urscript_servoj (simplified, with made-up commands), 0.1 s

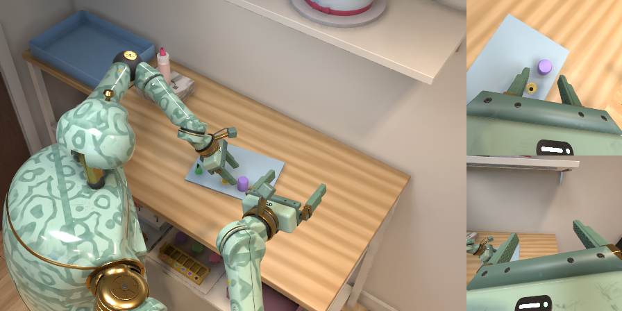R joints 84 60 -29 132 -130 71 2, 476 -178 463, 80 59 -11, 59 -76 26, 110. L joints 102 61 -107 131 -147 65 41, 484 198 75, 53 -24 -81, -41 -91 0, 57. Torso joints 292. Base. Camera 87 -813 1345, 24 63 -74, 94 -33 3
right: servoj([1.4710, 1.0495, -0.5003, 2.3105, -2.2637, 1.2470, 0.0432])
right: rq_move(0)
left: servoj([1.7766, 1.0700, -1.8746, 2.2835, -2.5721, 1.1356, 0.7159])
left: rq_move(122)
set_torso([0.292])
set_base([0.000, 0.000, 0.0000])

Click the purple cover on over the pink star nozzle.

right: servoj([1.4698, 1.0494, -0.5004, 2.3092, -2.2633, 1.2457, 0.0422])
left: servoj([1.7403, 1.0421, -1.8731, 2.2441, -2.5903, 1.1142, 0.7389])
set_base([0.000, 0.000, -0.0002])
